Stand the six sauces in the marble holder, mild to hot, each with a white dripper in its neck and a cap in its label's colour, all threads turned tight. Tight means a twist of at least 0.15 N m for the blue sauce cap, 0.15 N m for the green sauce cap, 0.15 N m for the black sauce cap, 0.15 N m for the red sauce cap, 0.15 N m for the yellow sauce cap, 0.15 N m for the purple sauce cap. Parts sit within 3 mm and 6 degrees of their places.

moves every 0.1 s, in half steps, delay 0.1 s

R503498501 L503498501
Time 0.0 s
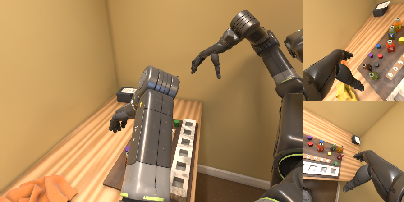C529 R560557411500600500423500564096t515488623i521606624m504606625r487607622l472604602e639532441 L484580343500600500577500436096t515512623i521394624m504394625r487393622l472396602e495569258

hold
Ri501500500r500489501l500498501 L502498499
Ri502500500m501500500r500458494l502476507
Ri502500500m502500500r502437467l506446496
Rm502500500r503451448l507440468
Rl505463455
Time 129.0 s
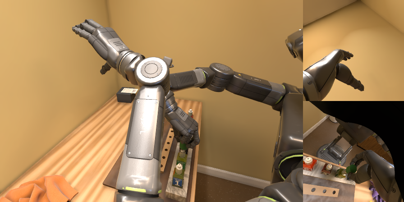C529 R526596348500600501585501447021t516529624i524566625m505565625r490542556l478542550e568556397 L459520362428534560526594478096t515512623i521394624m504394625r487393622l472396602e493571264

hold
R503498498
hold
hold
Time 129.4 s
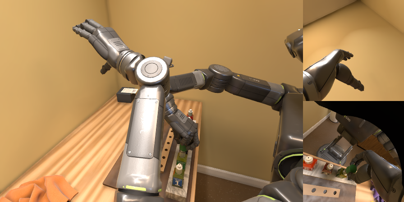C529 R526599349500600501585500447021t516529624i524566625m505565625r490542556l478542550e568557397 L459520363428534560526594478096t515512623i521394624m504394625r487393622l472396602e493571263

Rt500518495m501491497r500501500
hold
R503498501
hold
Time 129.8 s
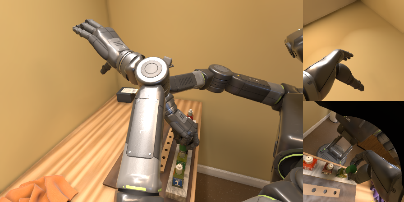C529 R526599349500600501585500447021t515529624i524566625m507566625r490542556l478542550e568557397 L459520363428534560526594478096t515512623i521394624m504394625r487393622l472396602e493571264

R503500501
R500504500
R500510500501500497500
R500516500
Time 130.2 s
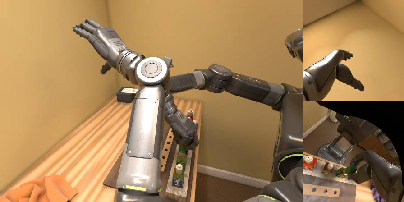C529 R526599349500600501585500447021t515529624i524565625m507566625r490543556l478542550e568558397 L459520363428534560526594478096t515512623i521394624m504394625r487393622l472396602e493571264

R503520501499498498500
R504522500
R504520500
R503516501
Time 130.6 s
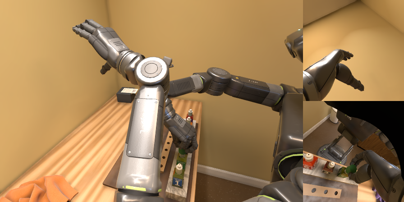C529 R525603349502600501585499448021t515529624i524565625m507566625r490543556l478542550e567560397 L459520363428534560526594478096t515512623i521394624m504394625r487393622l472396602e493571264

R503510501
R503504501t502518495i498491498
hold
hold
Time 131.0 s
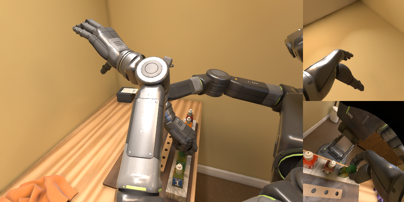C529 R526606349502600501585499448021t515529624i524566625m507566625r490543556l478542550e567562397 L460520363428534560526594478096t515512623i521394624m504394625r487393622l472396602e493571264

hold
Rt502516495m499491497
Rt502515495i498492497e496520498
Rt502514496i498492498m499492498e495536499
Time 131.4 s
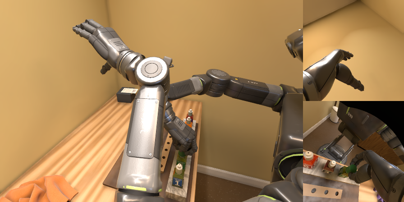C529 R526606349502600500585499448021t515529624i524566625m507566625r490543556l478542550e567562397 L459520363428534560526594478096t515512623i521394624m504394625r487393622l472396602e493571264

Ri499493498e493542497
R502502499500512500500t502514496
R503502501500552500500t502513496
R502502503501590502500m500493497
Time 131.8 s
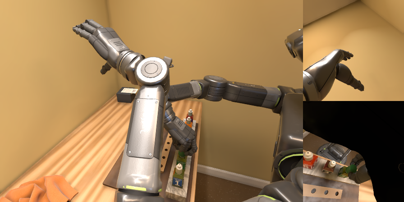C529 R525606349502600500584499446022t516529624i524566625m506565626r490543556l478542550e566568398 L459520363428534560526594478096t515512623i521394624m504394625r487393622l472396602e493571264

R503504505500610500500
R502502503500614500500t500513497m500494498e557502599
R504502502498614501500
R504502502498612501500e564466578
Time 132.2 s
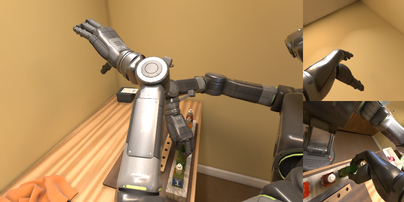C529 R525606349502600500528500404022t516528624i524566625m506565625r490543556l478542550e575570416 L459520363428534560526594478096t515512623i521394624m504394625r487393622l472396602e493571264

R504502502498608501500
R503502501498600501500
R504502500498592501500e540420516
R504502500498584501500
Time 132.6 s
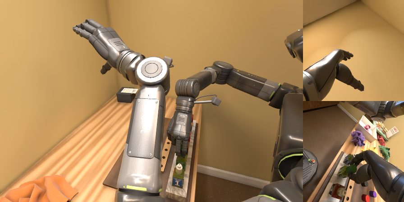C529 R525606349501600499454500411022t515528624i524566625m506565625r490543556l478542550e587560429 L459520363428534560526594478096t515512623i521394624m504394625r487393622l472396602e493571263

R504502500498582501500e521406476
R504502500498580501500e508424467
R504502500500582500500e488472472
R503504501500584500500e468516477
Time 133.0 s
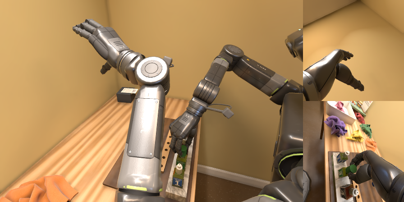C529 R526606349500600499412499452022t515528624i524565625m506565625r490543556l478542550e592543426 L459520363428534560526594478096t515512623i521394624m504394625r487393622l472396602e494571263

R501502502500596500500e453516456
R503502501500608500500
R503502498501614502500e440498417
R503502498503610501500
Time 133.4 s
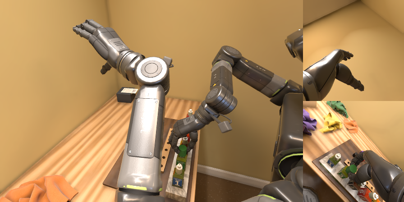C529 R526606349500600498401500517022t515528624i524565625m506565625r490543556l478542550e584543417 L459520363428534560527594478096t515512623i521394624m504394625r487393622l472396602e493571263

R504502500502592499500
R503502501503568501500t502510498i499496499m500495499
R503502501501536502500t501503500i500499500m500498500
R503502501500504500500t500499500i500501500m500501500
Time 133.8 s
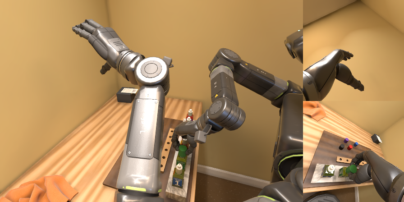C529 R526606349498600500432499573022t514528624i524565625m506565625r490543556l478542550e575543402 L459520363428534560526594478096t515512623i521394624m504394625r487393622l472396602e493571264

R503502501501454497500t500499500i500501500m500501500
R503500501501410497500t500499500i500502500m500502500e532510572
R504496502501388497500t500498500i500503500m500503500
R504494502501386497500t500495500i500506500m500506500r500499501l500499501e547532593
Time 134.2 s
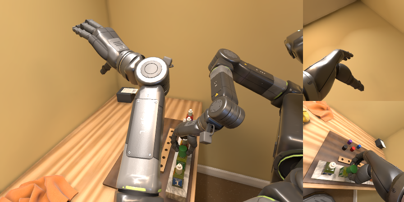C529 R526607349500600500415500552026t515526625i524567625m506567626r490543556l478542550e577545408 L459520363428534560526594478096t515512623i521394624m504394625r487393622l472396602e493571264

R503496501500390500500i500504500r500497503l501497503
R502496499498398501500i500503500r500498506l500499504e538534563
R500496500497404499500l500499503
R501496502497408499500r500500503l500499505
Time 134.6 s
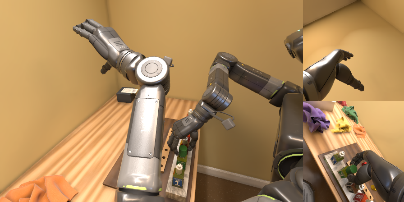C529 R526607349501600501401502485035t514521625i524572625m506573626r490540558l478540553e586552425 L459520363428534560526594478096t515512623i521394624m504394625r487393622l472396602e493571264

R501498502498410501500r500500502e502552520
R501496502498412501500r500500502l501500504
R500496500498412501500r500500502e478554490
R503500501500410500500r500500502
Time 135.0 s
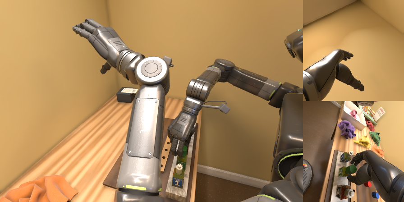C529 R526606349501600501437502422037t514521625i524573625m506573626r490540563l478539558e587561429 L459520363428534560526594478096t515512623i521394624m504394625r487393622l472396602e493571263

R503498501501400502500r500500502
R503498501501390502500e448534440
R503500498500384500500e445486424
R503500498500382500500e445450409
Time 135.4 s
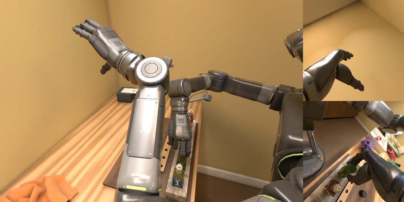C529 R526606349500600502503502400037t514521625i524573625m506573626r490540566l479539560e579571422 L459520363428534560526594478096t515512623i521394624m504394625r487393622l472396602e493571263

R502498499501384502500e448458398
R503496501501394502500t501505500i500497500m500495499e456468400
R503498501502428499500t501506500i500496500m500494499
R502498503503462501500i500496500m500494500
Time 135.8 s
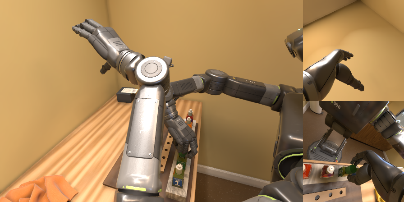C529 R526606349499600500574501433035t515522625i524572625m506572626r490540566l479539560e569564403 L459520363428534560526594478096t515512623i521394624m504394625r487393622l472396602e494570263

R502498503503484501500t500505500i500496500m500495500
Rt500505500i500496500m500495500
Rt499500500i500495500m500499500
Rt500504499i499499500m500498499
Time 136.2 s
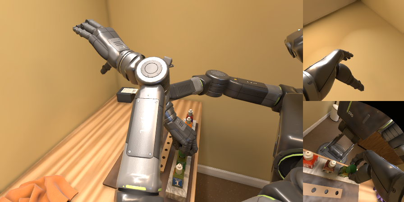C529 R526606349499600501585501448024t515527625i524567625m506566626r490540566l479539560e567563398 L459520363428534560526594478096t515512623i521394624m504394625r487393622l472396602e493571264

Rt501510497i499498499m500496498r500500498l500500498
Rt501515496i499496499m500494498r500500497
Ri499494498r500500497l501500497
R504500502m500493498r500500497
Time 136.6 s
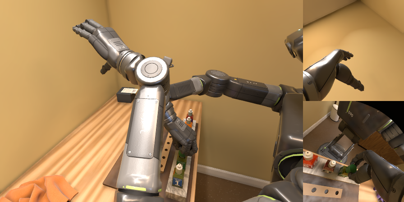C529 R526606349499600501585501447022t515529624i524567625m506566625r490540564l479539558e567563398 L459520363428534560526594478096t515512623i521394624m504394625r487393622l472396602e493571264

Rr500500497l501500498
Rr500500497l500500498
hold
Rr500500497l500500498
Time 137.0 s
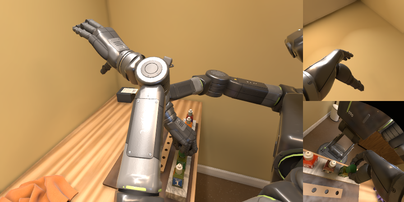C529 R526606349499600501585501447022t515529624i523567625m506565625r490540561l479540555e567563398 L459520363428534560526594478096t515512623i521394624m504394625r487393622l472396602e493571264

hold
Rr500501498l500501498
Re496522498
Re493538497
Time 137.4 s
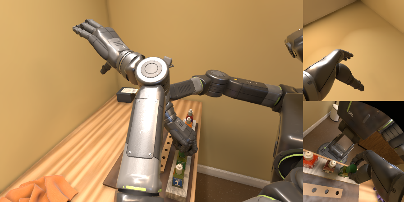C529 R526606349499600501585501447022t515529624i523567625m506565625r491540558l479540553e567563398 L459520363428534560526594478096t515512623i521394624m504394625r487393622l472396602e493571264

Rr499501499l500501499e495544496
R503498501500516500500
R503500501500558500500
R504500502501596502500r500502499l500501499
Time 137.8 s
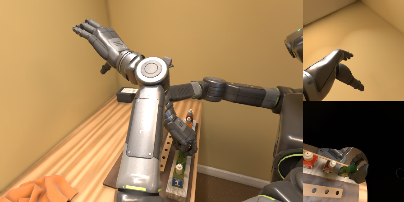C529 R526606349499600501583501444022t515529624i523567625m506565625r490541557l478541552e567570399 L459520363428534560526594478096t515512623i521394624m504394625r487393622l472396602e493571264

R504500502500612500500e549508597
R503500501498614501500
R503500501498614501500
R504500500498610501500e560466572
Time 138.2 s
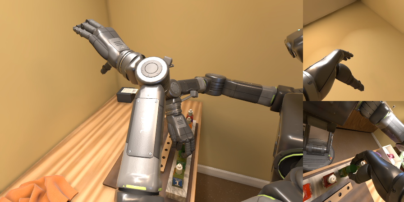C529 R526607349500600502533502406022t514529624i523567625m506565625r490543556l478542551e576572418 L459520363428534560526594478096t515512623i521394624m504394625r487393622l472396602e493571264

R504500500498604501500
R503500501498596501500
R502500499498590501500
R503500498500588500500
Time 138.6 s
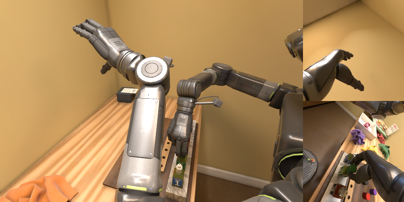C529 R526607349501600502458502409022t514529624i523567625m506565625r490543556l478542551e586563429 L459520363428534560526594478096t515512623i521394624m504394625r487393622l472396602e493571263

R504500500500586500500
R504500500500586500500e493456474
R502500499500588500500e476492472
R502500499498594501500
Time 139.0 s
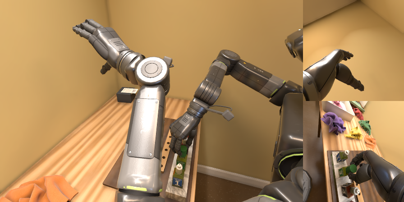C529 R526607349502600501409502458022t514529624i523567625m506565625r490543556l478542551e589549426 L459520363428534560526594478096t515512623i521394624m504394625r487393622l472396602e493571263

R502500499500604500500
R503500498500612500500t503513497m500493497
R502500499502614499500
R502500499502600499500
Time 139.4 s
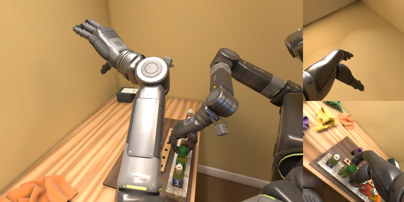C529 R526607349501600499404502529022t514529624i523567625m506565625r490543556l478542551e581545415 L459520363428534560526594478096t515512623i521394624m504394625r487393622l472396602e493571263

R504500500502578499500t503512497
R504500500502548499500t501506499i500498500m500497499
R503500501500518500500t499500500i500501500m500501500
R503500501500474500500t500499500i500501500e510494517
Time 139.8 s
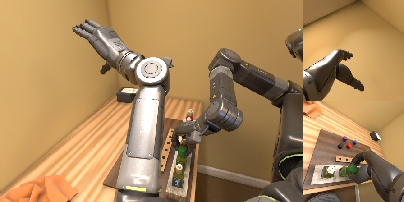C529 R526607349500600499435501576022t515528624i524567625m506565625r490543556l478542551e574543401 L459520363428534560526594478096t515512623i521394624m504394625r487393622l472396602e493571264

R503500501499424498500t500499500i500502500m500502500
R504498500501394497500t500498500i500502500m500502500
R505498501500384500500t500497500i500503500m500504500e544532595
R503498501498388501500t500494500i500505500m500505500r500499502l500500502
